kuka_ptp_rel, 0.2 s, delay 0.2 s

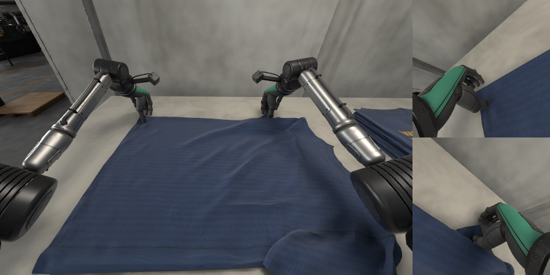R joints 91 16 -32 47 30 -74 12, 801 -236 17, -1 -1 -100, 100 -2 -1, 38, tips 15 20 124, 21 73 125, 4 73 125, -12 73 122, -27 75 109. L joints 88 18 -32 52 32 -75 11, 792 229 16, 0 0 -100, -100 2 0, 41, tips 15 -19 124, 21 -75 125, 4 -75 125, -12 -75 122, -27 -78 109. Torso joints 98. Base. Head 0 18. Camera 245 0 332, 79 0 -61, 0 -100 0

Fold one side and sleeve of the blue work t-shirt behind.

R: PTP_REL {A1 -0.17, A2 -0.10, A3 -0.03, A4 -0.33, A5 -0.05, A6 0.41, A7 -0.06}
R: GRIP(37.8)
L: PTP_REL {A1 0.11, A2 -0.20, A3 -0.04, A4 -0.63, A5 -0.03, A6 0.37, A7 -0.18}
L: GRIP(41.1)
